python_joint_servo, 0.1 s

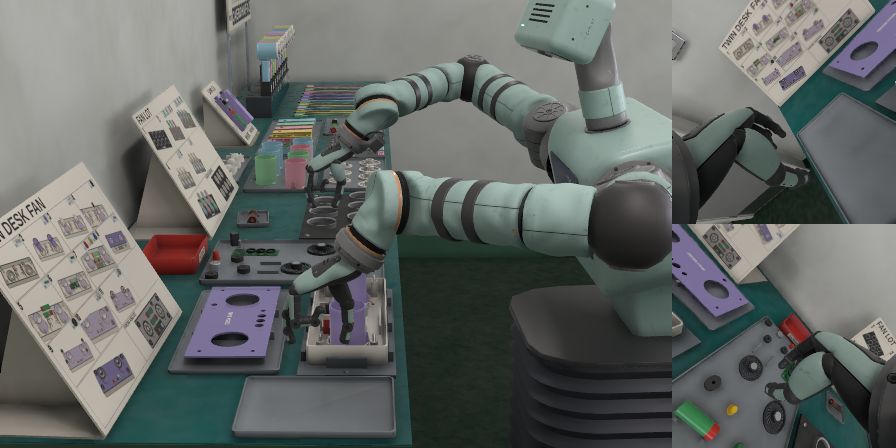R joints 85 94 -65 124 -132 74 -141, 521 -291 133, 0 0 -100, 100 0 0, 15, tips 13 20 104, 13 59 105, 5 37 62. L joints 80 99 -62 122 92 -69 72, 522 328 133, 0 0 -100, -100 0 0, 36, tips 13 -6 104, 13 -73 105, 5 -36 62. Torso joints 152. Base. Camera 493 1445 618, 0 -96 -29, -100 0 -1
right.servo_j([1.487, 1.645, -1.138, 2.171, -2.296, 1.298, -2.459])
right.gripper.move(0.015)
right.move_thumb(0.013, 0.020, 0.104)
right.move_index(0.013, 0.059, 0.105)
right.move_middle(0.005, 0.037, 0.062)
left.servo_j([1.397, 1.721, -1.080, 2.123, 1.602, -1.210, 1.257])
left.gripper.move(0.036)
left.move_thumb(0.013, -0.006, 0.104)
left.move_index(0.013, -0.073, 0.105)
left.move_middle(0.005, -0.036, 0.062)
torso.move(0.152)
base.move(0.000, 0.000, 0.000)

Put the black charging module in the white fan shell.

right.servo_j([1.488, 1.644, -1.139, 2.171, -2.296, 1.300, -2.459])
left.servo_j([1.397, 1.720, -1.079, 2.125, 1.601, -1.212, 1.260])
left.move_middle(0.005, -0.037, 0.062)
base.move(0.008, -0.010, 0.082)
